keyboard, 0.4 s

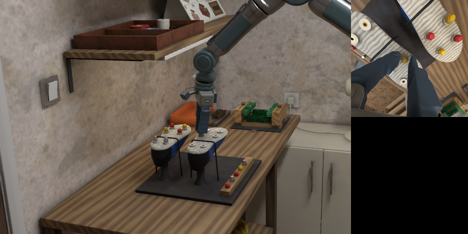R 60 561 1723, -11 99 11, -15 -12 98, 23. Camera 1557, -1 29 96, 100 5 0

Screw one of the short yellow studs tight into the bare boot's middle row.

> a8 r3 s6 i5 q50 l2
